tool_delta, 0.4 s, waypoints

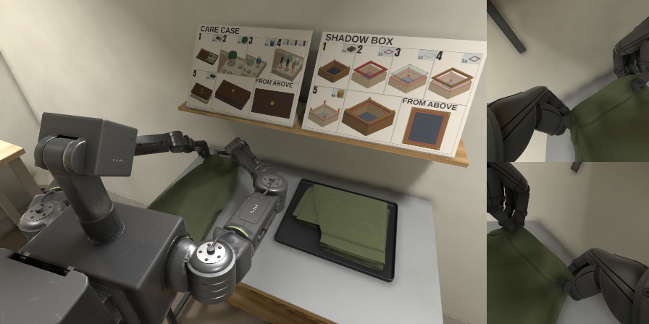R -62 742 970, -12 98 12, 18 -10 98, 0, tips 14 37 102, 18 48 105, 3 47 105, -11 44 102, -23 45 92. L -191 729 1012, 28 96 8, -34 18 -92, 0, tips 15 -42 101, 14 -51 107, 3 -40 103, -10 -38 102, -23 -40 92. Base. Camera 782, -2 60 80, 100 3 0

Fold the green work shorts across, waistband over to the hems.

R495532499473504500500t501511495i499491497m500497499r500499500l500500500 L493466516517499500500t501488494i502520493m500501499r500500500 B500500500
